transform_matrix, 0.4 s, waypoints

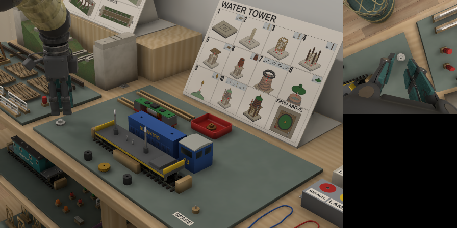R 562 351 66, 0 -1 -100, 29 96 -1, 33. Camera 393 -1005 734, 29 84 -46, 94 -33 -1
matrix: -0.957 0.289 -0.001 0.562 0.289 0.957 -0.005 0.351 0.000 -0.005 -1.000 0.066; gripper: 0.033

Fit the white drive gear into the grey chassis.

matrix: -0.928 0.373 -0.005 0.554 0.373 0.928 -0.001 0.355 0.004 -0.003 -1.000 0.053
